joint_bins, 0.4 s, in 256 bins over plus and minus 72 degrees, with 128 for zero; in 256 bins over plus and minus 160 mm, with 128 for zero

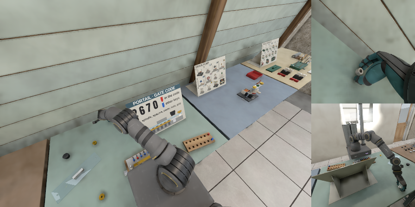R joints -23 69 0 60 -47 26 72, 644 196 15, 0 0 -100, 98 -17 0, 29, tips 13 19 104, 20 60 106, 5 60 106. Torso joints 591. Base. Camera 9 120 762, 59 -33 -74, -49 -87 0

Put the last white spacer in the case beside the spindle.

128 128 128 128 128 128 128 56 128 132 127 128 122 128 128 123 128 128 128 128 128
